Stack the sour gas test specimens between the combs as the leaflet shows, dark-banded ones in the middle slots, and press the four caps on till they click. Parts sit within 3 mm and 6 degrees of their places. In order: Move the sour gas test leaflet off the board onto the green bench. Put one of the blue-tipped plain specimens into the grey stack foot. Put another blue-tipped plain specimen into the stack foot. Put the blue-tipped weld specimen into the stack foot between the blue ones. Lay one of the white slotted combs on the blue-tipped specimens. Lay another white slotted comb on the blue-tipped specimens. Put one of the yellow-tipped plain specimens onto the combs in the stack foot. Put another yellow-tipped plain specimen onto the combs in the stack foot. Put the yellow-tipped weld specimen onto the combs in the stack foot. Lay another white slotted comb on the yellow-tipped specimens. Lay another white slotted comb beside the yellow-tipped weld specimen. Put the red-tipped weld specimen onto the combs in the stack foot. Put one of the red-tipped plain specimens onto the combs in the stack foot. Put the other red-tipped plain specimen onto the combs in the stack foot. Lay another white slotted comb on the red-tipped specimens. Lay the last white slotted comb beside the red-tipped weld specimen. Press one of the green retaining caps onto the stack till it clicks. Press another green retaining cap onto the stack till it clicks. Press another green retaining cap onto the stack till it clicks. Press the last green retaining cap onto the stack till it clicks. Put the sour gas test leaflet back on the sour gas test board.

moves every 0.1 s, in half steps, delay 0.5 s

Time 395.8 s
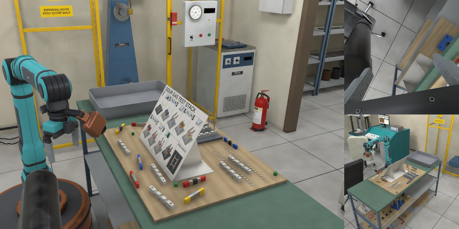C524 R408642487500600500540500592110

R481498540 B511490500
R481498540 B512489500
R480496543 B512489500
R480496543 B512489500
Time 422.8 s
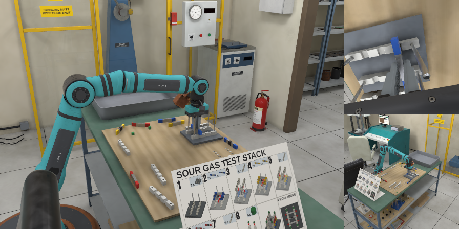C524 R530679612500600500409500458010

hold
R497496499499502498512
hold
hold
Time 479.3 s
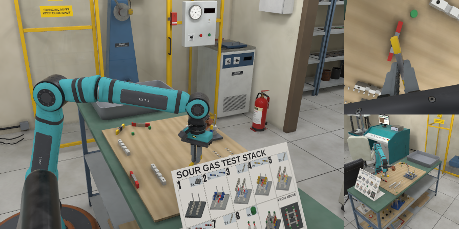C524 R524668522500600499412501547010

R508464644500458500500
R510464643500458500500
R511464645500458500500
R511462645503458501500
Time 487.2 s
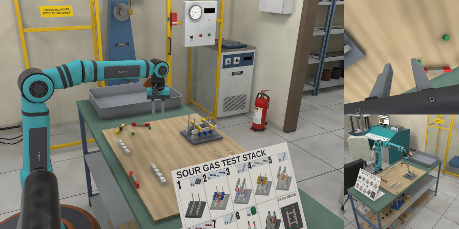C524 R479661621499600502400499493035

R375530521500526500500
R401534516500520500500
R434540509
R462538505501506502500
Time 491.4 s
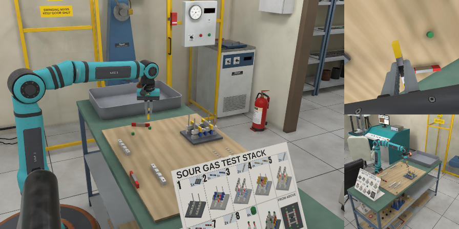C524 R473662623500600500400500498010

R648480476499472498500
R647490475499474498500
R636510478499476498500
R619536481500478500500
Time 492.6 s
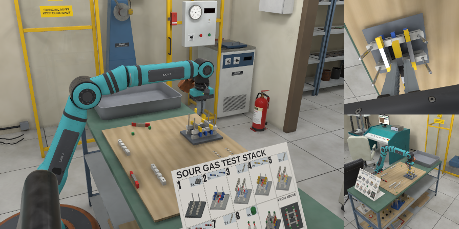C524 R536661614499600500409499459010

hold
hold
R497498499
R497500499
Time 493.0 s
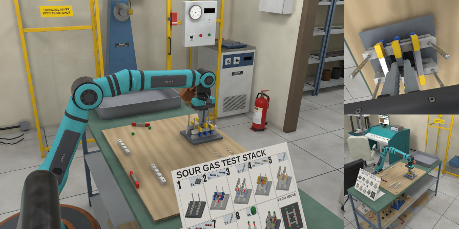C524 R538671614500600500409500458010

R497504499499500498500
R497506499
R497508499
R497510499
R497508499
hold
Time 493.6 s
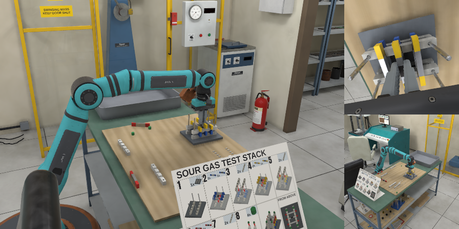C524 R538671614500600500409500458010

hold
hold
R497498499500500500512
hold
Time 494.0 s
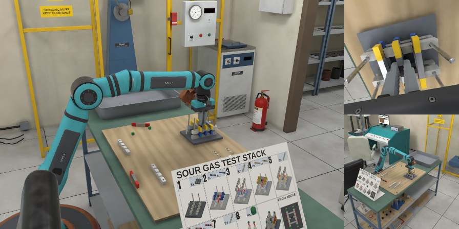C524 R538673614500600500409500458010

hold
hold
R497484499
R497462499
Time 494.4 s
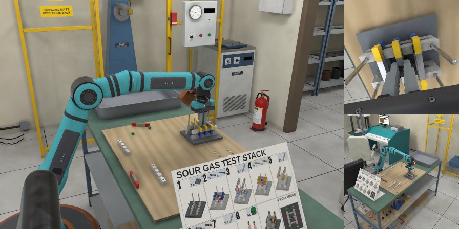C524 R538674614500600500409500458010

R495432494
R488404484
R476398463500500500517
R462408438
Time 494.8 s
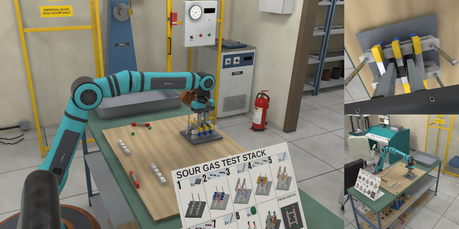C524 R538674614500600500409500458022

R446434413500502500500
R433460390
R424480377
R421490369
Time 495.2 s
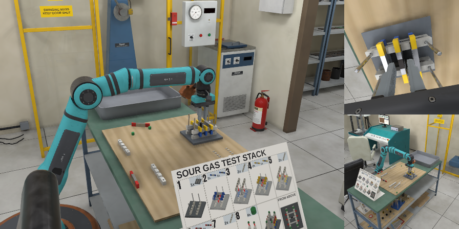C524 R537664613500600500409500458022

R418498368500502500500
R418504368
R418510368
R420516368
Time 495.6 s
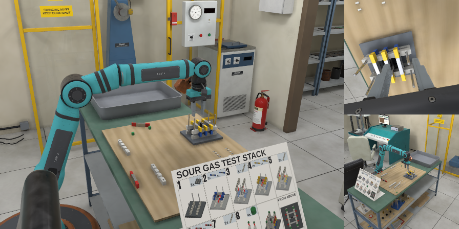C524 R530655599500600500409500459039

R420524368
R421532369498502501500
R420538372
R420542374
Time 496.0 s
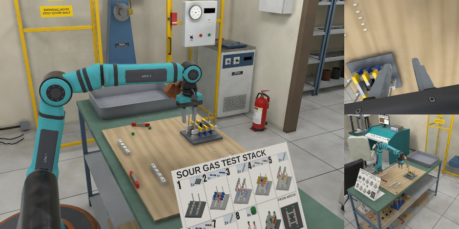C524 R518655579500600501409501459039

R422544373
R422546373
R428546381500502500500
R434546394
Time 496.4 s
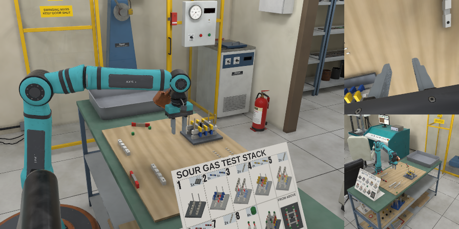C524 R506659558500600501408501460039

R448546418
R465548444
R480542467
R490528485
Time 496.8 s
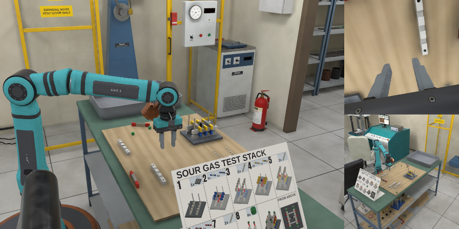C524 R494666539500600501408500460039

hold
hold
hold
hold
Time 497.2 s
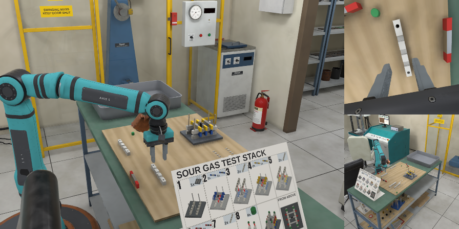C524 R486674526500600501408501461039

hold
hold
R498498501
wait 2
R499512503
R499528503
R499544503
R498554501
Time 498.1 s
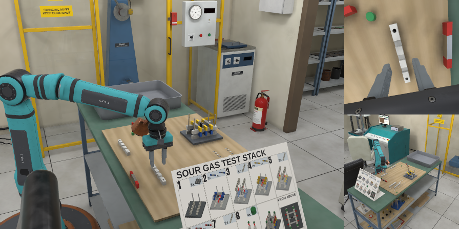C524 R486677525500600500408500461039

R498550501
R498540501
R498524501
hold
hold
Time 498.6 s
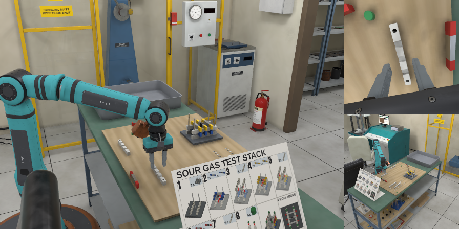C524 R486680525500600500408500461039

R497500499
R497500499499500498462
hold
hold
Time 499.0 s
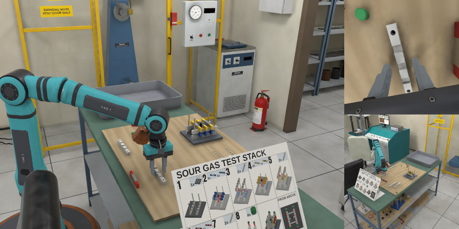C524 R486687525500600500408500461039

hold
hold
hold
R498486501
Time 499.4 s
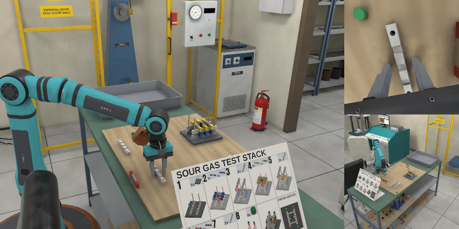C524 R486688525500600500408500461037

R498464501
R503440507500504500500
R511420519500510500500
R522416536500520500500
R535424556500530500500
R548434573500538500500
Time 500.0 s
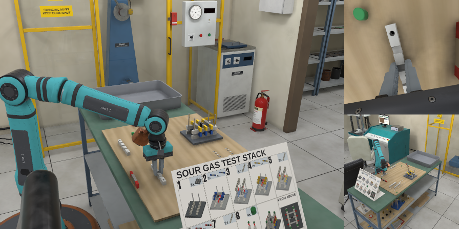C524 R486688525501600500408501461014

R556442586500544500500
R559444592500548500500
R560446593500550500500
R558446594502550499500
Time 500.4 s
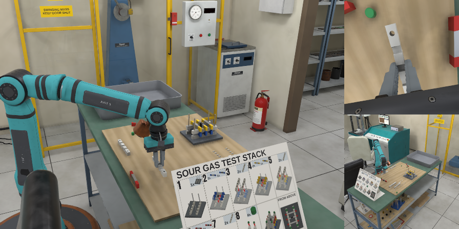C524 R487678528501600500406501465014

R560446593502550499500
R560448593502550499500
R560452593502550499500
R561460595502550499500
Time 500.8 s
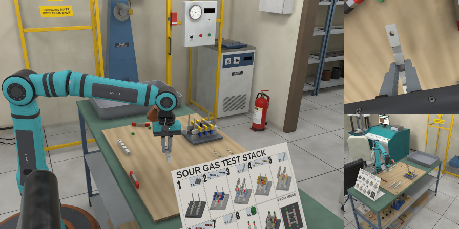C524 R496668540500600499401500487014

R559466596500548500500
R560474593500548500500
R560480593500550500500
R560486593501550497500
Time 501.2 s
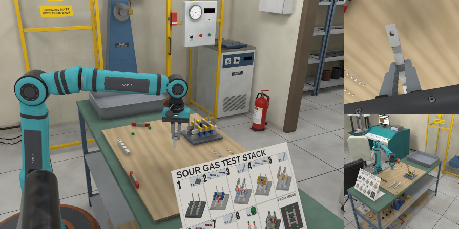C524 R505660555500600499401500514014

R560490593501550497500
R560494593501550497500
R560498593502550499500
R560498593500550500500
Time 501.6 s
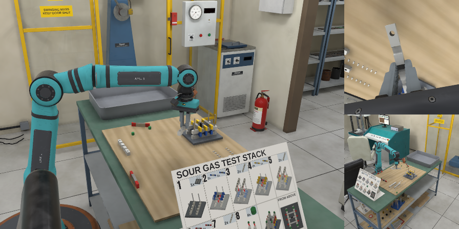C524 R515655570499600499408500540014

R560498593500548500500
R556498591500546500500
R551498584502544499500
R541500569501536497500
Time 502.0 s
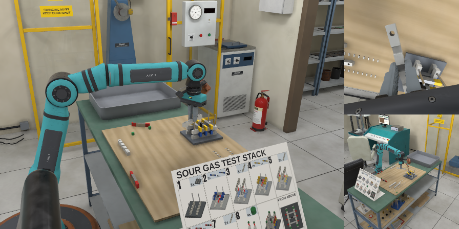C524 R525653584500600499423500564014

R529508548501526497500
R515512528500516500500
R506508513500508500500
hold
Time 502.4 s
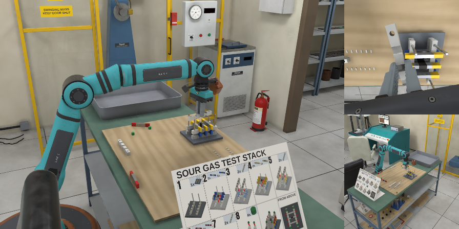C524 R534653599499600499443500582014

hold
hold
hold
hold
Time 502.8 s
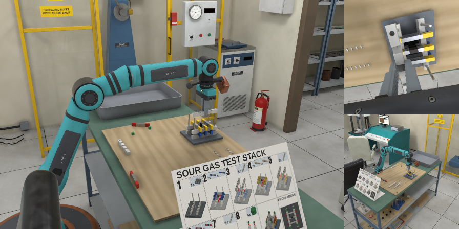C524 R540655608500600500457500590014

hold
R496496497
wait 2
R498498496
R498502496
R498508496502500499500
R497512499
R497520499
R497530499
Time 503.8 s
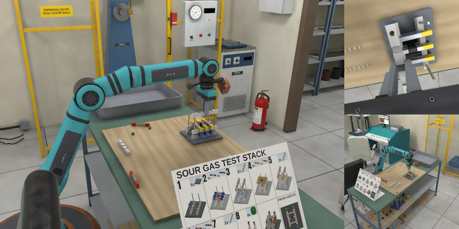C524 R541655609500600500459500591014

R497540499
R497548499
R497550499
R497548499
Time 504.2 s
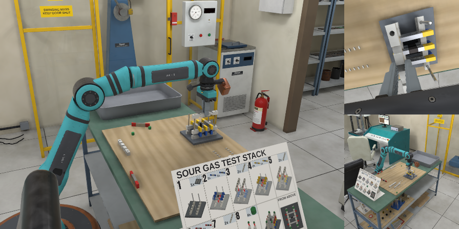C524 R541657609500600500459500591014

R497538499
R497526499
hold
R497504499
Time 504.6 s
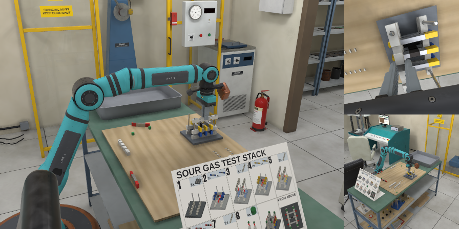C524 R541664609500600500459500591014

hold
hold
R497498499500500500511
hold
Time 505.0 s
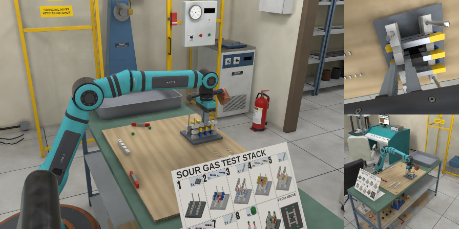C524 R541670609500600500459500591014

hold
hold
R497484499
R497464499
R489440496500504500500
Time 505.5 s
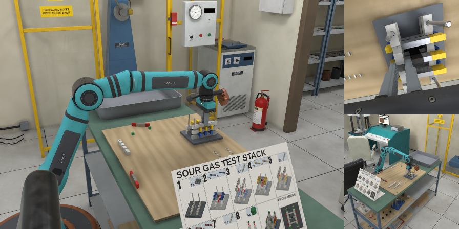C524 R541671609500600500458500591024

R477422493500510500500
R454420486500520500513
R429430481499530498500
R408444475500538500500
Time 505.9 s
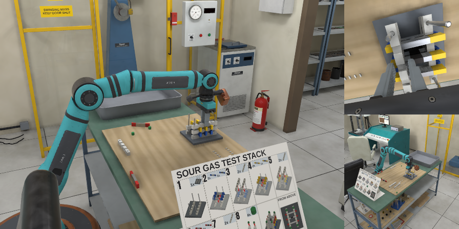C524 R541670609500600500458500591025

R395458470500544500500
R390470468500548500500
R385482468500550500500
R385492468500550500500
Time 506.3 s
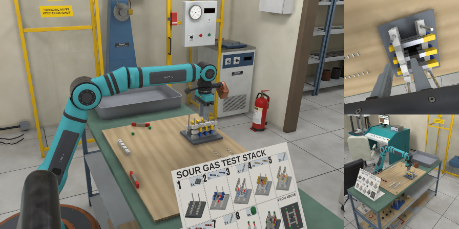C524 R537659608500600500464500593038

R383502469500550500500
R385512468500550500500
R383520469500550500500
R383526469498550501500
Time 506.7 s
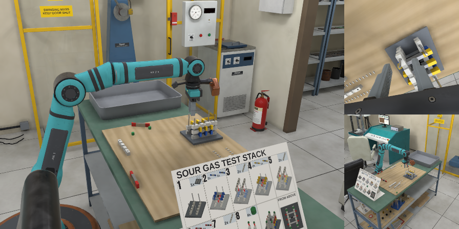C524 R521653603500600500487500599038

R383528469498550501500
R385528468500550500500
R384530466500550500500
R384530466500550500500
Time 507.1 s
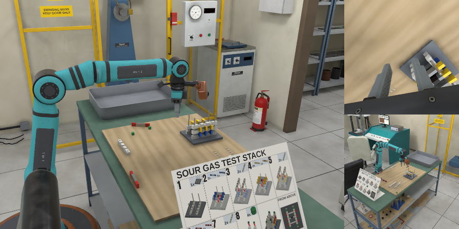C524 R504654598500600500515500599038

R384530466500552500500
R385530468500552500500
R385530468500550500500
R385530468500550500500
